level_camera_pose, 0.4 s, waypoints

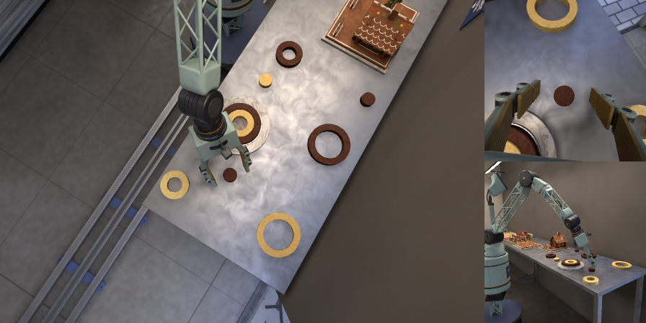R -36 1042 136, 18 90 -40, -91 0 -41, 106. Base. Camera 1110, 1 99 17, 100 -1 0
R491760284518590460409500459106 B500500500

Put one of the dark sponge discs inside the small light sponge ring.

R491765284518590460409500459073
